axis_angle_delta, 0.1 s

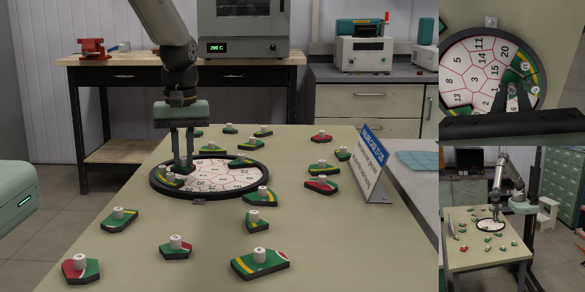R 380 330 53, 0 1 -100, -98 -21 0, 16. Base. Camera 585 -591 354, -13 95 -28, 99 13 -2

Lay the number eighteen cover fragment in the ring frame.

position: 0.0 0.1 -0.4; rotation: -0.02 -0.49 -0.87 0.2; gripper: 0.0
